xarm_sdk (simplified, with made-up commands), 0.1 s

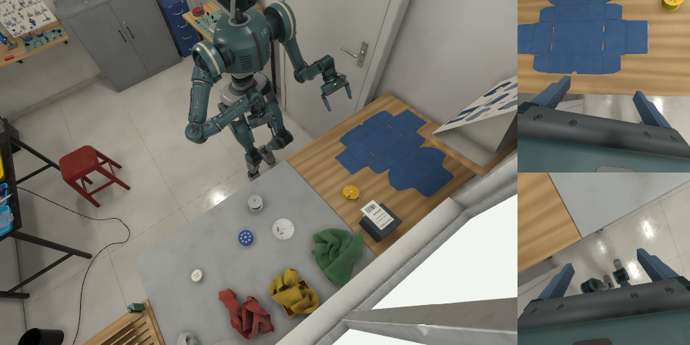R 364 -171 183, 26 -6 -96, -31 -95 -3, 110. L 473 236 189, 56 5 -83, -23 -95 -21, 110. Base. Camera 1009 -590 1116, -46 24 -86, 62 78 -11
right.set_servo_cartesian([364.5, -171.3, 183.1, -178.4, -15.5, -18.4])
right.set_gripper_position(850)
left.set_servo_cartesian([472.8, 236.0, 189.2, -165.7, -31.1, -21.2])
left.set_gripper_position(850)
base.move(0.0, 0.0, 0.0)

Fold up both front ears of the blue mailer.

right.set_servo_cartesian([364.1, -171.6, 183.3, -178.4, -15.6, -18.4])
left.set_servo_cartesian([472.4, 235.8, 189.5, -165.6, -31.1, -21.2])
base.move(55.5, 25.3, 2.6)
